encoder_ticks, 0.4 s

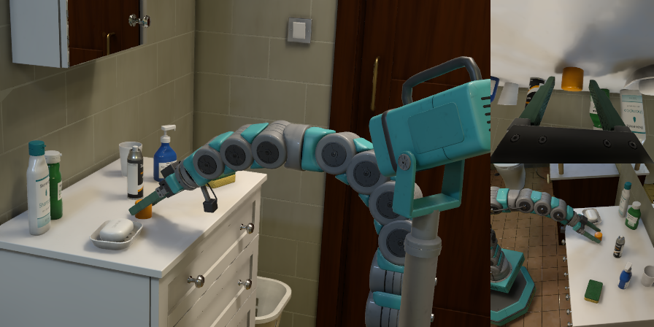R joints -15 0 5 23 -18 13 9, 653 86 765, 77 12 -62, -16 99 0, 62. Torso joints 104. Camera -573 1308 1402, 58 -76 -30, -78 -62 4
1880,2052,2110,2304,1840,2191,2153,62,104

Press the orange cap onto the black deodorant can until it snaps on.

1883,2057,2109,2305,1841,2183,2154,22,104
